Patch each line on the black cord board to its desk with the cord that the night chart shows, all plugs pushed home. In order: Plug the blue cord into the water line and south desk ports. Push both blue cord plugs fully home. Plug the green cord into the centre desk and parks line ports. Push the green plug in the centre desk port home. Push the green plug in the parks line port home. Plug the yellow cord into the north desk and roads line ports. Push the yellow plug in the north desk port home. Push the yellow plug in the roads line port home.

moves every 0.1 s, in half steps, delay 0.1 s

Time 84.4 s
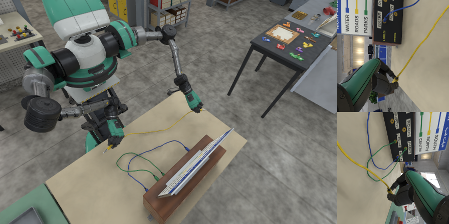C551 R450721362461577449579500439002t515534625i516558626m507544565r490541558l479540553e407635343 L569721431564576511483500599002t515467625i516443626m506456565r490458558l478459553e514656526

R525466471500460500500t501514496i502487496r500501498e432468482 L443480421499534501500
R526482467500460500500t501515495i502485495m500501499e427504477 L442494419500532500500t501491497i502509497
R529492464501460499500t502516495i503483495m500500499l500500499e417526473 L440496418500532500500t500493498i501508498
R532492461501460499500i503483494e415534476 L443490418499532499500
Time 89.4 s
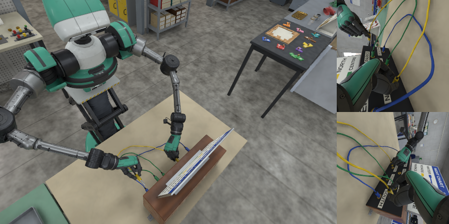C551 R487713321546577455569500572002t515535624i516558626m507545564r490543557l479541552e372645335 L534736356544579458569500572003t516467625i516443626m506455565r490458558l478458552e519672471

L501500499t500496499i501504499
Lt501500500i500501500m500500499l500499499
Lt501501500i500499500
Lt500502500i500498500
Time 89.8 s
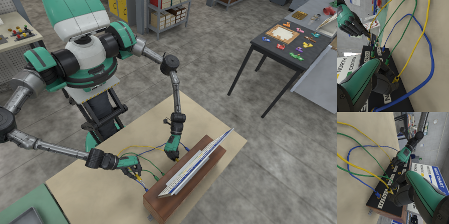C551 R487713321546577455569500572002t515535624i516558626m507545564r490543557l479541552e372645335 L534736356544579458569500572003t516468625i516443626m506455565r490458558l478459552e519672471

Lt500502500i500498500
Lt499503500i499497500
Lt500504500i499494500m500500502r500500502l500500501
Lt499501499i499495499m500499504l501502505
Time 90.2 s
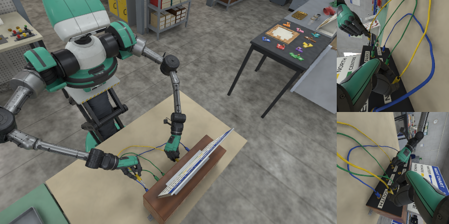C551 R487713321546577455569500572002t515535624i516558626m507545564r490543557l479541552e372645335 L534736355544579458569500572007t516470625i516441626m506455564r490458558l478458552e519672470

Lm500499505r500502506l501501504
Lt500498500m500501506
L499500501t500499500r500501505l501501503
L497500503m500501504r500500502
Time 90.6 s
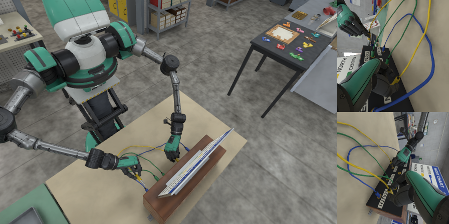C551 R487713321546577455569500572002t515535624i516558626m507545564r490543557l479541552e372645335 L534736355544579458569500572011t515471624i515436625m507455570r490460563l478460556e519672470

L495500509r500500502l500501503
L490502516
L488504519l500500501
L486506520
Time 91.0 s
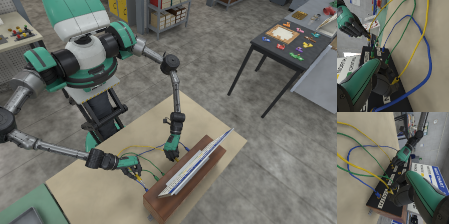C551 R487713321546577455569500572002t515535624i516558626m507545564r490543557l479541552e372645335 L533736357544579458569500572010t515471624i515435625m507456574r490460566l478461559e519672472

L490506516
L495504509
hold
hold
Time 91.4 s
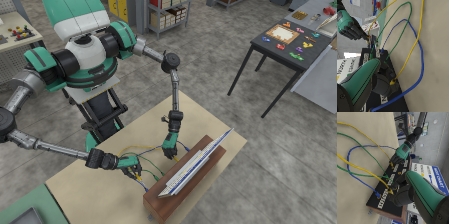C551 R487713321546577455569500572002t515535624i516558626m507545564r490543557l479541552e372645335 L531737360544579458569500572010t515471624i515435625m507456574r490460566l479461559e520672475

L500502500t500498500i500502500
L497504500t500496500i500504500
hold
Lt500496500i501504500
Lt500497500i501504500
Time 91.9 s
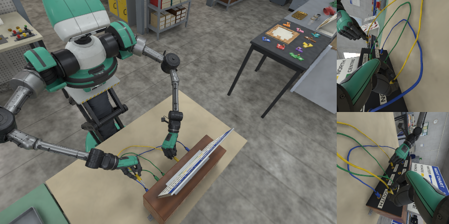C551 R487713321546577455569500572002t515535624i516558626m507545564r490543557l479541552e372645335 L531738360544579458569500572005t515468624i515439625m507456574r490460566l479461559e520672475

Lt500497500i501504500
Lt499497500i500504500
Lt500496500i500504500
L501496499t500496500i500504500
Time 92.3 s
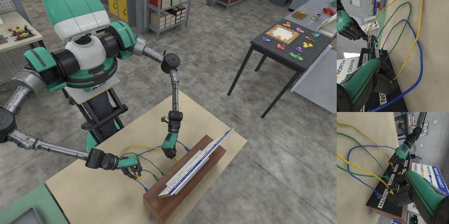C551 R487713321546577455569500572002t515535624i516558626m507545564r490543557l479541552e372645335 L531738360544579458569500572000t515464624i516443625m507456574r490460566l479461559e520672475

L504494496t500496500i500505500
L507494493t500496499i501505499
L510498490t500491497i502510496m500500497r500500497l500500498
L511500488t500488496i502513495l501500497
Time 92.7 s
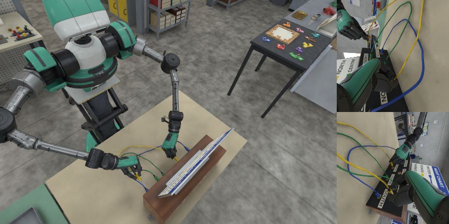C551 R487713321546577455569500572002t515535624i516558626m507545564r490543557l479541552e372645335 L532737359544579458570500572000t516462625i516445626m507456574r490460566l479461559e520672474

L514498488t500487496i502512496m500500497r500500497e497498486
L517496488t500487496i502512496m500500497r500500497l501499497e497496486
L515494487m500500497r500500497e497498486
L513496490m500500497r500500497l500500498e498502490
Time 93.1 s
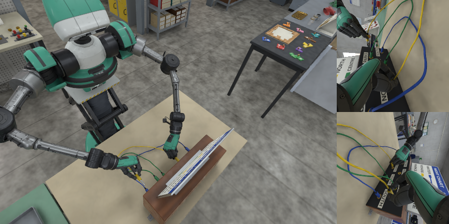C551 R486713321546577455569500572002t515535624i516558626m507545564r490543557l479541552e372645335 L533737358544580458570500572000t517460624i517448625m507456570r490460562l479461556e519672472

Lm500500497r500500497l500500498
hold
Lm500500497r500499497l500499498
hold
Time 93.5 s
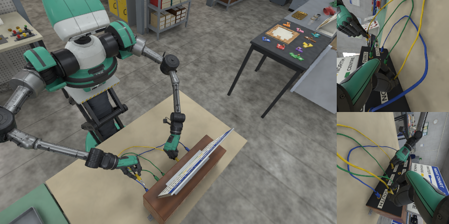C551 R486712321546577455569500572002t515535624i516558626m507545564r490543557l479541552e372645335 L534738357544580458570500572000t517460624i517448625m507456566r490460558l479460553e519673471

L513494490
L517494486m500499498r499499499l500499499
L522494483
L525494480
L525494480r500498499
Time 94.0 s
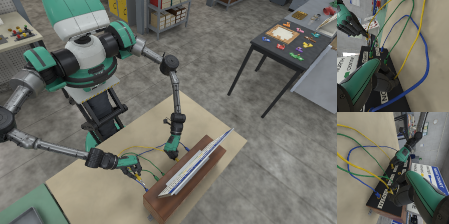C551 R486712321546577455569500572002t515535624i516558626m507545564r490543557l479541552e372645335 L534738357543580458570500572000t518460624i518449625m507455563r490459557l478459552e519673470

hold
L511494494
L500494503
L496496507
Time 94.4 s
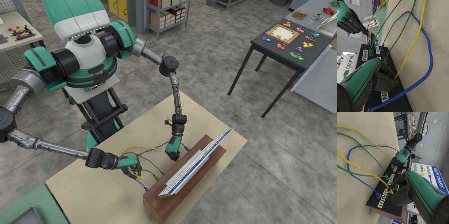C551 R486713321546577455569500572002t515535624i516558626m507545564r490543557l479541552e372645335 L536738355543580458570500572000t518460624i518449625m507455563r490457556l478458551e518674469

hold
hold
L497494503
hold
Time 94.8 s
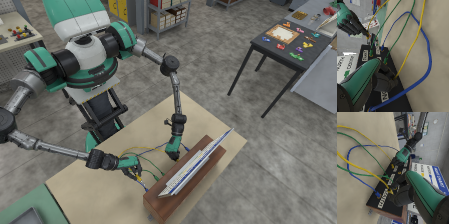C551 R487713321546577455569500572002t515535624i516558626m507545564r490543557l479541552e372645335 L535738355544579458569500572000t516460624i517448625m507455563r490457556l478458551e519673470

hold
L496494504t500489496
L493492507t499495498i500504498m500501502r500501502l500500501
L487484510t499507500i499492500m500501506r500501504l501502503
L483470514t499516500i498483500m500502508r500503507l501502507
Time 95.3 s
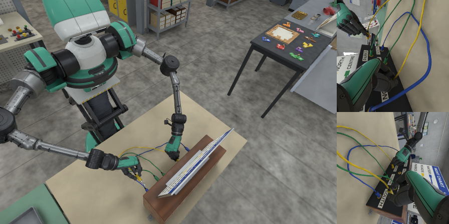C551 R487713321546577455569500572002t515535624i516558626m507545564r490543557l479541552e372645335 L535738356544579458569500572000t516460624i517448626m507455563r490457556l478458551e519673471

L479450519t499516500i498482500m500500509r500502508
L476438525l500501504e519460532
L475424532t500504500i500496500m500500502r500500502l500500502e521454542
R503500503 L480416539m500500501r500500501e518454551
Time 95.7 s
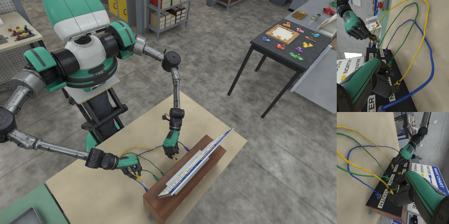C551 R486713321546577455569500572002t515535624i516558626m507545564r490543557l479541552e372645335 L531729359544579457569500572018t515476624i515430626m507456573r490460565l479461558e521668476

R513500515 L497428547e512466553
R525500532 L518448553500502500500e507476556
R542502554 L539474554e503490555
R555500570 L552490553499500499500e501492548
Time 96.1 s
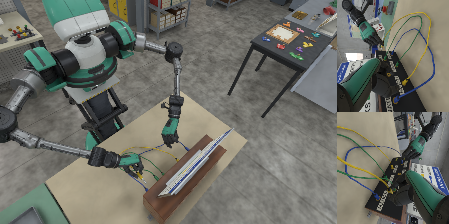C551 R489713324546577455569500572002t515535624i516558626m507545564r490543557l479541552e375643335 L530715368544579457569500572019t515477624i515429626m507456574r490460566l479461559e524661486

R561502578e581452514 L556500551e498498545
R562500579e577474515 L556498551499500499500e499500527
R562502582e564510511 L553498551499500499500
R564502578 L553496551
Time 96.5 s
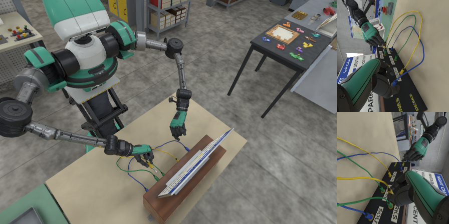C551 R499713336546577455569500572002t515535624i516558626m507545564r490543557l479541552e389636337 L540714377545578457570500572019t515477624i515429626m507456574r490460566l479461559e524660496

R565512559t501509498m500499501 L555498553499500499500
R566516535t501510497i502489496 L556494548
R553524509t501512497i502488496m500500499 L549498544499500499500
R538522492t501514496i502487496r500500499l500500499 L540498536
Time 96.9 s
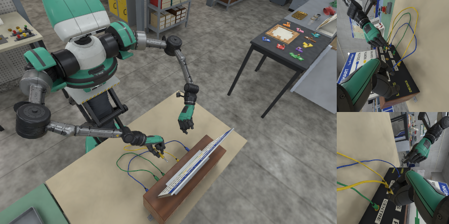C551 R514716351546577455569500572002t515534625i516558626m507544565r490543557l479541552e402642340 L552713389546577456570500572019t515477624i515429626m507456574r490460566l479461559e523661503

R518514487t502515495i503486495 L522500521
Rt501513496i502486496 L509498508
R500500497t501508497i501491497
hold
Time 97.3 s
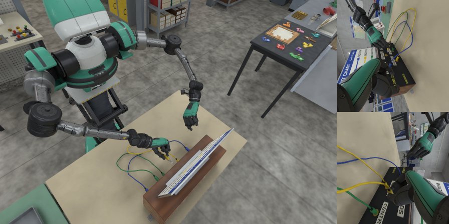C551 R519719350546577456569500572002t515535625i516558626m507545564r490543556l478541551e407643342 L557713394546577455570500572019t515477624i515429626m507456574r490460566l479461559e522661506

Rm500500501r500500501l500500501
R500498500t501510498
hold
hold
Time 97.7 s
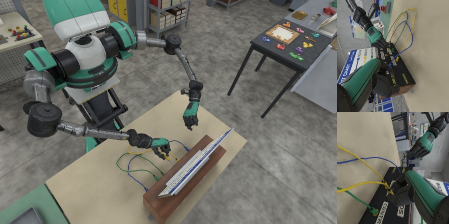C551 R519719350546577456569500572002t515534624i516558626m507545564r490542557l478541552e407643342 L557713394546577455570500572019t515477624i515429626m507456574r490460566l479461559e522661506

L497500500
R499498499 L497500500
hold
hold
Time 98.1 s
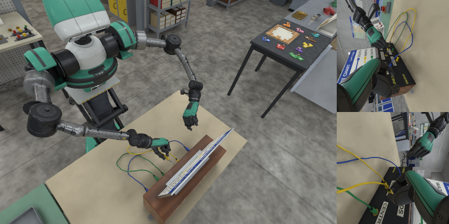C551 R519719350546577456569500572002t515535625i516558626m507545564r490543557l478541552e407643342 L557713394546577455570500572019t515477624i515429626m507456574r490460566l479461559e522661506

hold
R504496498500502500500
R508492494501504501500
R511492491503506503500e507502504
R511492491e504510501
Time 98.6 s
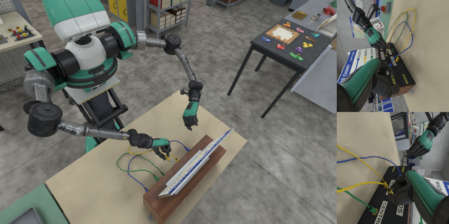C551 R520718349545577455571500571002t515535625i516558626m507545564r490543557l478541552e408642343 L557713394546577455570500572019t515477624i515429626m507456574r490460566l479461559e522661506

R507496493501502501500
R503500494
R503498497
L500498500
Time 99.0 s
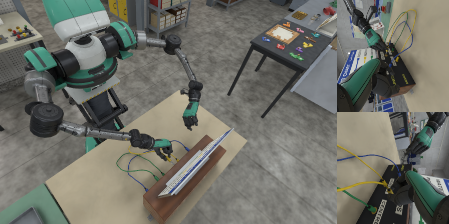C551 R521718347543578455572500570002t515535625i516558626m507545564r490543557l478541552e408644343 L557713394546577455570500572019t515477624i515429626m507456574r490460566l479461559e522661506

hold
hold
R501500499
R506502497
R508502494
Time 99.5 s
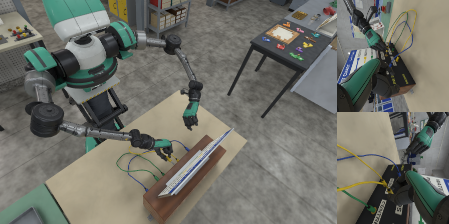C551 R521718347544578455572500570002t515535625i516558626m507545564r490542557l478541552e409644343 L557713394546577455570500572019t515477624i515429626m507456574r490460566l479461559e522661506

R511500491
R513500490
R511500491
R506500494
